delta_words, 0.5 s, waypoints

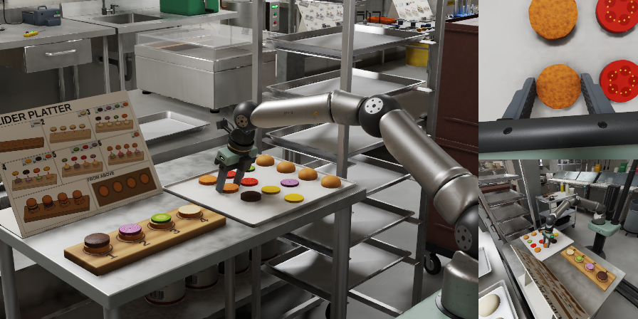R -32 704 1851, -24 94 25, 72 0 69, 55. Camera 725, 0 32 95, 100 0 0

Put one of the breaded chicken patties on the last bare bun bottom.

R up 28 close 2
